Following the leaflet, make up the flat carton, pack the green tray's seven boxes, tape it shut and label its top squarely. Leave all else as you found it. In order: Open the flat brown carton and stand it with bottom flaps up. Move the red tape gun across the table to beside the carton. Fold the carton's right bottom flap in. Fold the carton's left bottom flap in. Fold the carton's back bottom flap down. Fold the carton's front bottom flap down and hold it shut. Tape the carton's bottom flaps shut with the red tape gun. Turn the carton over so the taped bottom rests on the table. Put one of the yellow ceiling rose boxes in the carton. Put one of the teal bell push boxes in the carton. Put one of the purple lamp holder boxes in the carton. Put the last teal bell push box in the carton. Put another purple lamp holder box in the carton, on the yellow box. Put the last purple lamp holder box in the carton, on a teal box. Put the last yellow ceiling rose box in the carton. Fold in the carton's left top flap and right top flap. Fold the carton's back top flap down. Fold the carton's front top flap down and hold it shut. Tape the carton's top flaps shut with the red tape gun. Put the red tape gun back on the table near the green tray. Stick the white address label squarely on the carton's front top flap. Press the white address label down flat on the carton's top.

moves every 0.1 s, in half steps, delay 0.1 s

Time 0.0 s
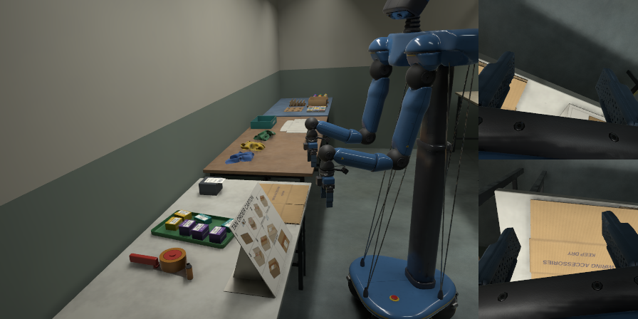C518 R593674740500600500502500400094e670637741 L590682629500600500502500400094e668637633

hold
R493506490499492501500 L506506517496514504500
R481514476499480501500 L514518540489536511500
R473520468497472503500 L522524555485548516500
R472520466497470503500 L522524561486552517500
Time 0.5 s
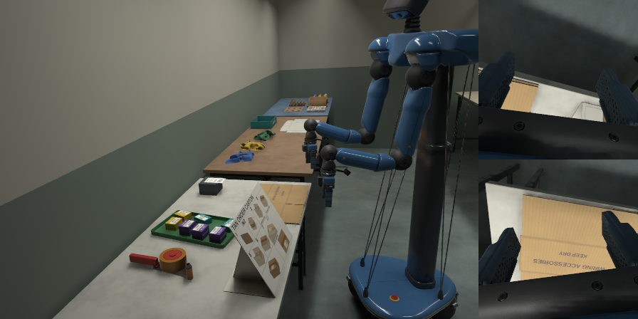C518 R589677735499600499515499401094e668637740 L592686636492600494480492402094e676638634

R473520465499470504500 L522522561486554517500
R473522465497470506462 L522522558486552517460
R472520466496470504500 L522522558486552517460
R472520466497472503500 L522522558486552517460
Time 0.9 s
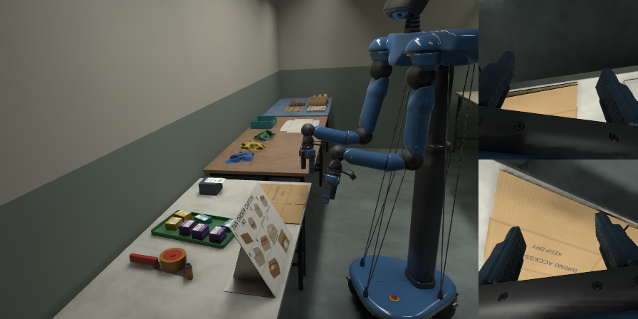C518 R583681728497600496537498407066e663636739 L597691649476596489445477420092e688639633

R473520465499472504500 L522520558486552517460
R474520466497472506500 L522518558487552516460
R474518466496472504500 L523518559489552517460
R474518466497472503500 L524518561489554517474
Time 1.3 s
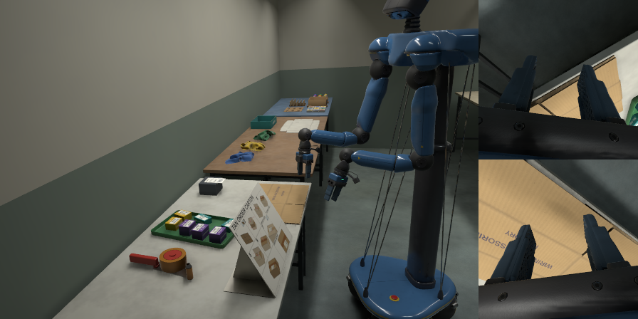C518 R577686720495600494556498417056e659635737 L602695662460591492423461450034e696638629

R474520466499472504500 L526516559487554516500
R474518466497472506500 L524516558489552517500
R477518466497474506500 L526518559489552517500
R477518466499476504500 L527516558489550517500
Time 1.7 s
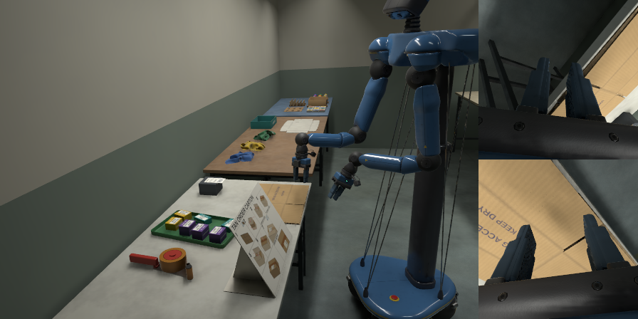C518 R572690713493599491572499431056e654633735 L607699675447585502416448488022e699637623

R479516470499476504500 L526514554489548517500
R479514473497476506500 L523514551490544516500
R486510480497484503500 L517508537493532510500
R494504492499494501500 L509504517
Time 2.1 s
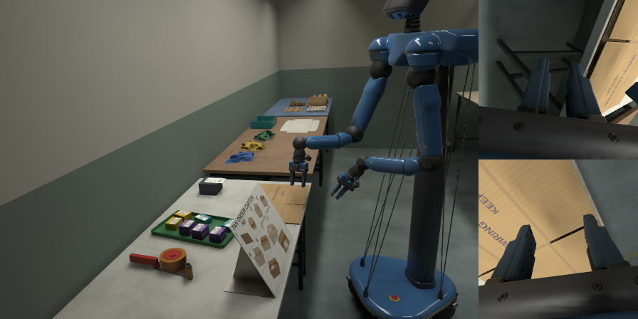C518 R567694707492599488583500444056e649631733 L612702686440579514423439518022e699637619

hold
L500498500501500501500
R500498500500500500500
hold
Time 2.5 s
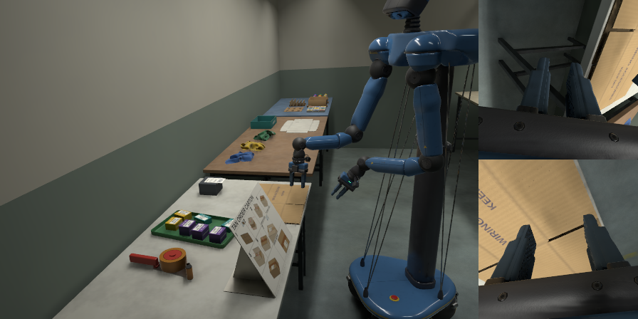C518 R567694707492599488583500444056e649631733 L613702686440579515424438519022e699637619

B502501499
B507502497
B515504493
B522505490
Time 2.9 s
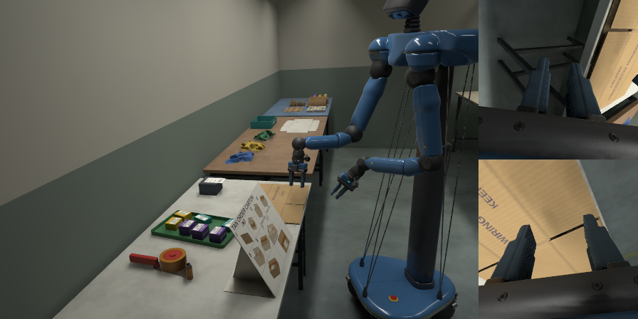C518 R565693707492599488582500443056e647631732 L610701686440578516424438520022e696637618

B528507488
B532508486
B535509484
B535509484
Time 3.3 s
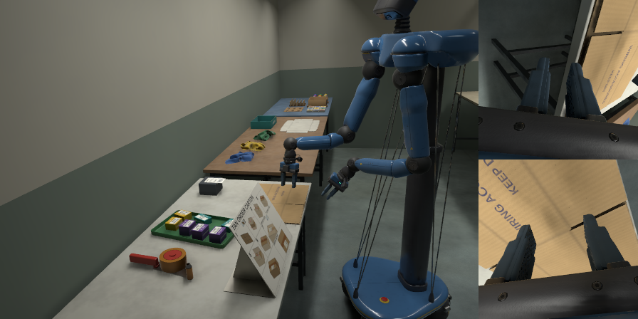C518 R552694710492599489580500440056e635631731 L596702687441579518425438523022e679637615

B534509485
B531508486
B527507487
B521505490
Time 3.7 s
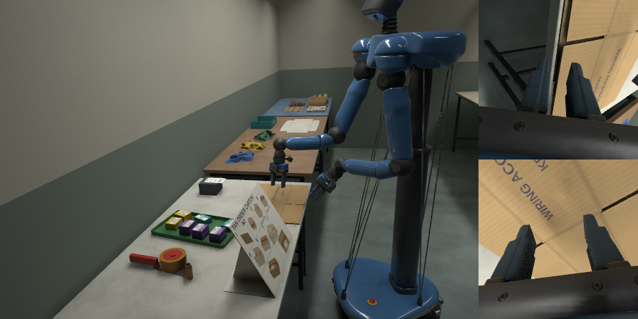C518 R539694713491599489577500436056e623631730 L582702688442579521426438526022e662637613

B515504493
B508502496
hold
hold
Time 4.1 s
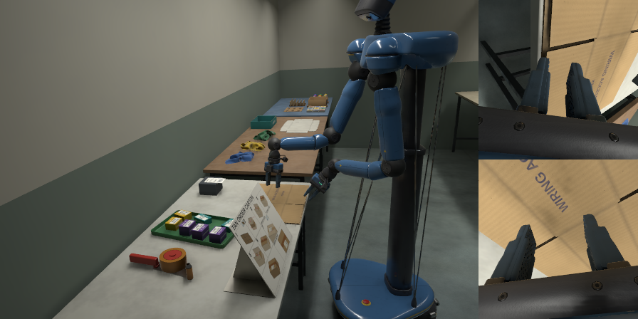C518 R535694714491599489576500435056e620631731 L577702688442579522426438527022e657637612

hold
hold
hold
hold
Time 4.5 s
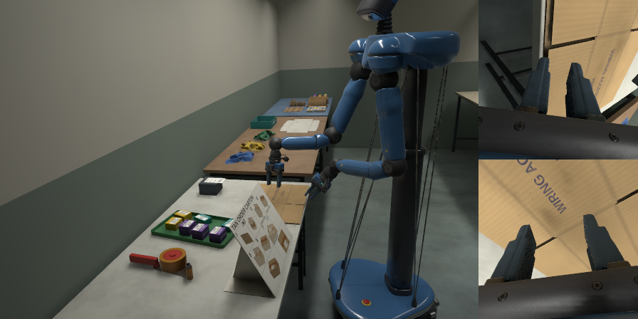C518 R536694714491599489576500435056e620631731 L578701688442579521426438527022e657637612

R497530497 L496518499
R499560496 L491534497
R499566496 L490540499
R499556496 L489538500
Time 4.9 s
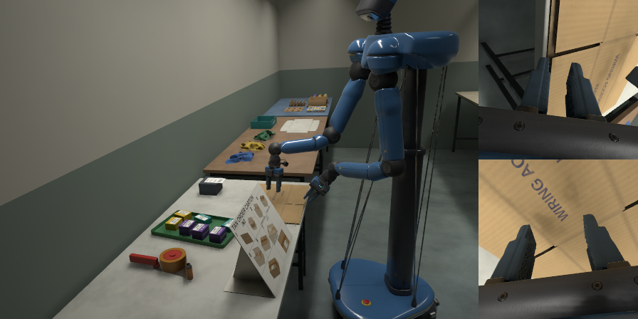C518 R535704713491599489576500435056e618630730 L576708688442579521426438527022e656637614

R497544497 L489532500
R499536499 L487522499
R500530500 L487510501
R500526500 L487504504
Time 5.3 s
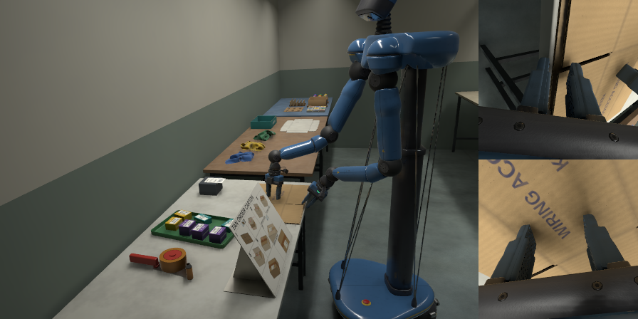C518 R534712713491599489576500435056e615629729 L574713688442579522426438527022e654638617

R501520501 L484502504
L480502506
R501520501 L477500506
L480500503
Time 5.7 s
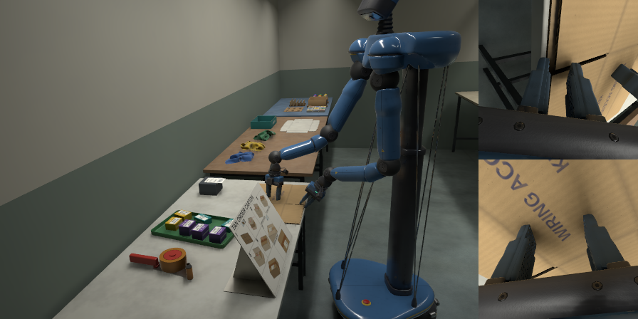C518 R534712713491599489576500435056e614628729 L571713689442579521426438527022e653638620

L483500503
L483496506
L483492506503500508500
L483486506507500516500
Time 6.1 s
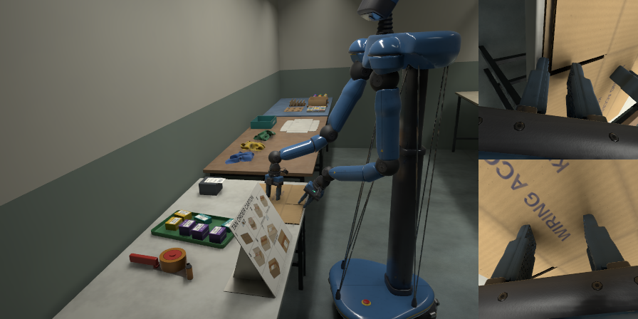C518 R534712713490599489576500435056e614628729 L569712689441578521427437527024e653638620

L486480506509500520500
L487476507509500523500
L487474510509500523500
L487470510509502523500
